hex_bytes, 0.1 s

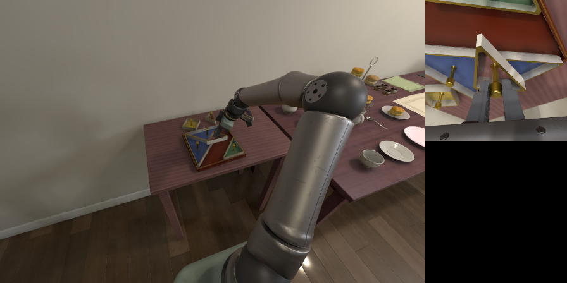R 17 546 608, -46 89 9, -19 0 -98, 15. Camera 669, 0 70 71, 100 0 0

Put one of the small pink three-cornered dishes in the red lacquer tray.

8068158107FC7FF7EAFF9
